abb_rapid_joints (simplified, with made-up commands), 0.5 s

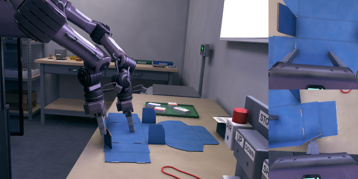R joints 56 49 -97 112 -55 -44 139, 376 -160 64, 25 1 -97, 2 -100 0, 0. L joints 59 21 -97 77 -53 -36 138, 485 61 17, 26 1 -96, 3 -100 0, 109. Torso joints 897. Base. Camera 440 -1073 408, 4 98 -20, 100 -3 6
T_ROB_R: MoveAbsJ [55.8,48.7,-96.6,111.5,-54.7,-44.0,139.0], v10, fine, tool0;
T_ROB_R: g_MoveTo 0.0;
T_ROB_L: MoveAbsJ [58.7,20.8,-97.4,76.7,-53.2,-35.8,138.4], v10, fine, tool0;
T_ROB_L: g_MoveTo 109.5;
Set_torso [897.1];
Set_base [0.0,0.0,0.0];

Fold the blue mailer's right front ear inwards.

T_ROB_R: MoveAbsJ [57.4,35.6,-94.5,103.8,-62.9,-44.0,147.6], v150, fine, tool0;
T_ROB_R: g_MoveTo 0.4;
T_ROB_L: MoveAbsJ [57.8,20.2,-98.6,74.8,-51.0,-34.9,136.2], v20, fine, tool0;
Set_torso [896.1];
